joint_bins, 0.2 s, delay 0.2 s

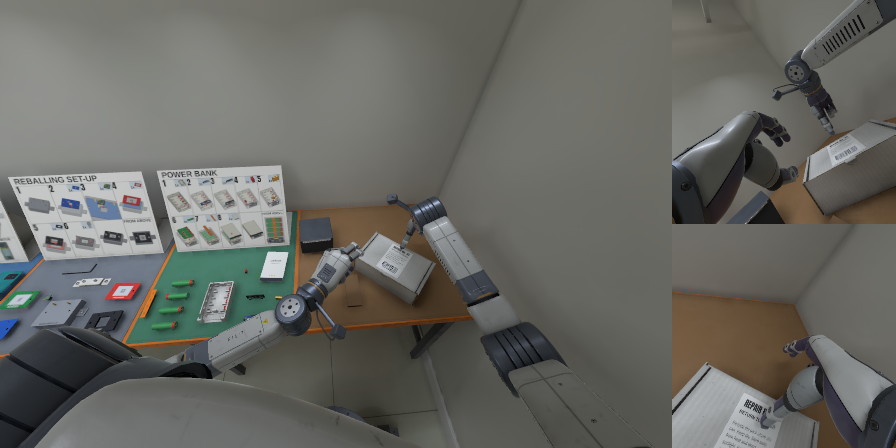R joints 45 6 -42 71 8 -79 59, 680 -59 111, -1 13 -99, 94 -33 -5, 96, tips 15 -11 123, 24 105 125, 6 106 125, -10 40 66, -22 39 60. L joints -7 32 -36 120 -62 -26 82, 487 90 160, 76 -26 -59, -56 20 -81, 39, tips 15 -20 125, 24 -74 125, 7 -75 125, -10 -40 66, -21 -39 60. Torso joints 782. Base. Camera 127 25 692, 66 22 -72, 31 -95 0

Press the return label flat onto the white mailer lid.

129 128 128 143 126 111 128 255 128 128 128 128 128 128 128 128 128 128 128 128 128 128 128 128 128 128 128 128 128 128 105 128 128 128 128 128 128 128 128 128 128 128 128 128 128 128 128 128 128 128
